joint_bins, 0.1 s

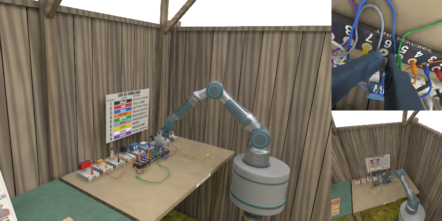R joints -12 43 95 -3 19 14, 706 140 909, 40 7 -92, -2 100 7, 10. Torso joints 188. Base. Camera -178 1619 1619, 47 -85 -23, -87 -49 5

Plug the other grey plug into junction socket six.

128 129 128 128 127 128 15 128 128 128 128
